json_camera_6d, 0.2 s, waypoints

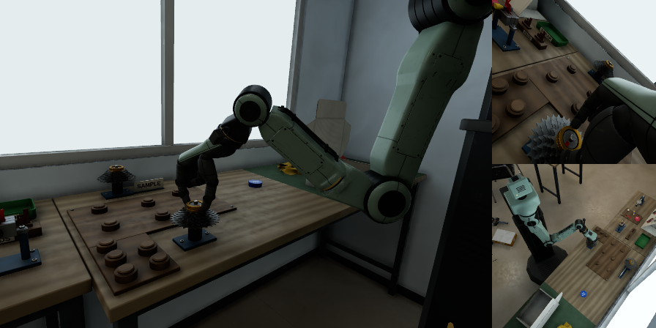R -118 86 638, -8 97 23, -84 -19 50, 21, tips 17 28 148, 20 83 150, 8 54 75, -13 52 68. Base. Camera 331, 6 -97 -23
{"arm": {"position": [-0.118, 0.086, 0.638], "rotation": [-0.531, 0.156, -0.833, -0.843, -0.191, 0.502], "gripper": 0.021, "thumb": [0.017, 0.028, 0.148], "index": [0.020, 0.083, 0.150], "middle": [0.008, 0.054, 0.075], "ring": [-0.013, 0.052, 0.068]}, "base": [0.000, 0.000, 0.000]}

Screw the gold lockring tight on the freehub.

{"arm": {"position": [-0.118, 0.086, 0.638], "rotation": [-0.602, 0.141, -0.786, -0.795, -0.204, 0.572], "gripper": 0.006, "thumb": [0.026, 0.048, 0.144], "index": [0.023, 0.065, 0.145], "middle": [0.008, 0.053, 0.076], "ring": [-0.013, 0.051, 0.068]}, "base": [0.000, 0.000, 0.001]}
